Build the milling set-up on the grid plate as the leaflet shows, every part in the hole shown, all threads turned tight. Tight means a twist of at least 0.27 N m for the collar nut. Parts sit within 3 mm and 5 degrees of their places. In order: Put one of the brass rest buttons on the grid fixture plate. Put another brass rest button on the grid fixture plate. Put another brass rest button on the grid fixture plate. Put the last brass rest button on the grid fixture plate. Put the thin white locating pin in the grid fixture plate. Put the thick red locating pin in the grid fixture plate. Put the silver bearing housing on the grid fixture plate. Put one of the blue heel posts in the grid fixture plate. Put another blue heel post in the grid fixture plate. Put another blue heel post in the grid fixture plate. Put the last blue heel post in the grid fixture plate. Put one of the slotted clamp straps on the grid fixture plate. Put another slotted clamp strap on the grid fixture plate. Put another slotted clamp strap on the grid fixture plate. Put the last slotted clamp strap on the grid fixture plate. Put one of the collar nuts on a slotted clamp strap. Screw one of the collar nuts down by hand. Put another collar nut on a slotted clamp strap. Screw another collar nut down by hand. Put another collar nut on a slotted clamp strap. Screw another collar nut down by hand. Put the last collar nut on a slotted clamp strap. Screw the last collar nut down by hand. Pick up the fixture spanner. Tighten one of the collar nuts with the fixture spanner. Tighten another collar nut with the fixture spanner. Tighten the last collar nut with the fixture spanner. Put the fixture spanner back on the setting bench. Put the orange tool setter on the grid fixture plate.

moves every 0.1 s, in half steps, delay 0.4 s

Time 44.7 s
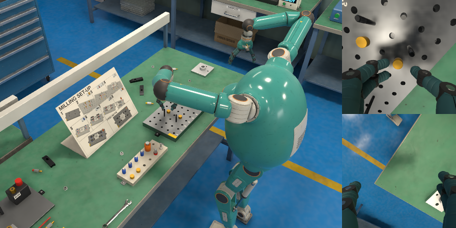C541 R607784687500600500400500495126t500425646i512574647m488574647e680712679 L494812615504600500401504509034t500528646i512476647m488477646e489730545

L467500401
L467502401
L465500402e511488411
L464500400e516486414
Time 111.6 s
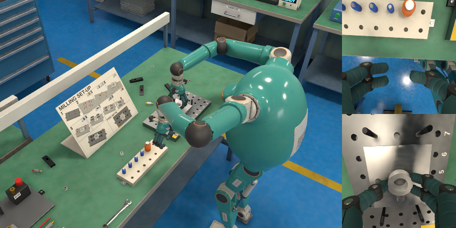C541 R509813618506600497582493443033t500475645i512526646m488525646e567742660 L490792525500600500558500581031t500525629i512477631m488477631e519713459

R500500500t500518494i500484495m500486496
Rt500507498i500494499m500494499
Rt500499500i500501500m500501500
Rt500498500i500502500m500502500
Rt500497500i500503500m500503500
Rt500497500i500504500m500504500
Rt500491500i500508500m500509500
hold
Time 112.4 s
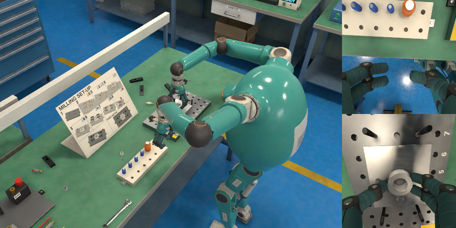C541 R509812618506600497582494442035t500474645i512527647m488526646e567742660 L490792525500600500558500581031t500525629i512477631m488477631e520713459

Rt500492500i500504500m500505500
Rt500493501
Rt500493501
R499502502t500492501
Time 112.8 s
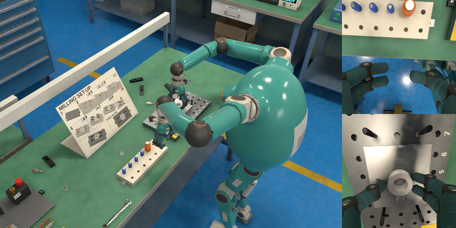C541 R509813618506600497582494442044t500470645i512532647m488531646e567742660 L490792525500600500558500581031t500525629i512477631m488477631e519713459

hold
Rt500492501
Rt500491501
hold
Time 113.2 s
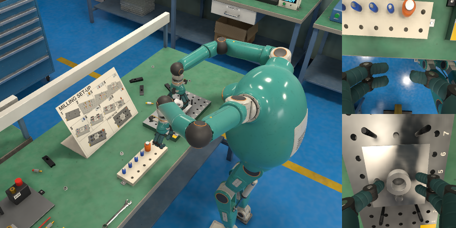C541 R509812618506600497582494443052t500466645i512535647m488535646e567742660 L490792525500600500558500581031t500525629i512477631m488477631e520713459

Rt500491501
Rt500490501
Lt500505505i500495505m500495505
Rt500490501 Lt500518514i500481514m500480514
Rt500490501 Lt500537517i500463516m500462516
Rt500489501 Lt500543510i500459510m500459510
Li500473503m500473503
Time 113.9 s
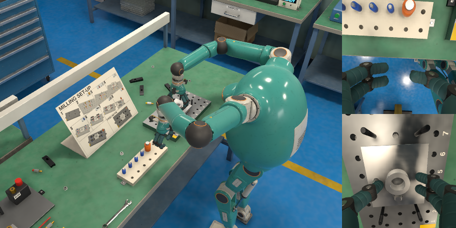C541 R509812618506600497582494443054t500465645i512535647m488535646e567742660 L490792525500600500558500581031t500525630i512476631m488477631e519713459

Rt500489501 Lt500516498
Li500494499m500494499
Rt500488501 Lm500496499
R495500506 L496502501500502500500t500497499i500502499m500502499
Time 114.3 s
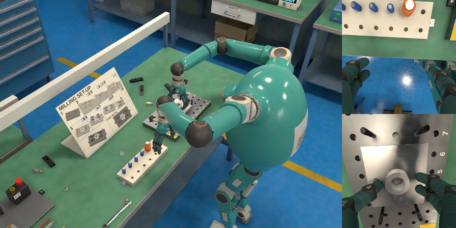C541 R509812618506600497582494443054t500464645i512535647m488535646e567742660 L490792525500600500558500581113t500566647i512436648m488436648e519713459

R497478505 L483508507500518500500t500488500i500511500m500511500
R500454508 L467516514501536502500t500488500i500511500m500512500
R530454524502508499500t500499500 L452524520499552502500t500489500i500511500m500511500
R563468544502518499500t500507499 L443528525499562502500t500492500i500511500m500511500
R579480556500524500500t500509499 L441528526499564502500t500494500i500511500m500511500
